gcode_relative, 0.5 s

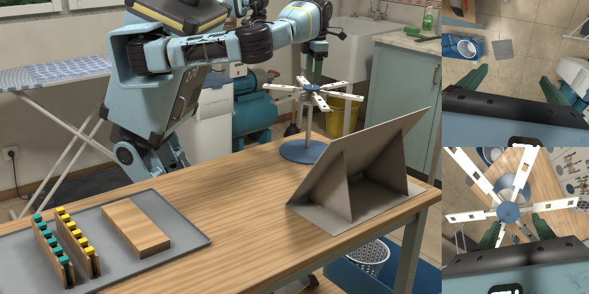R 494 58 295, -1 0 -100, 51 -86 0, 68. L 162 539 238, 0 0 -100, -77 64 0, 110. Base. Camera 763 -1526 770, -32 85 -42, 94 35 0

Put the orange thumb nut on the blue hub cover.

M100 (base) 12.8 -58.0 4.9
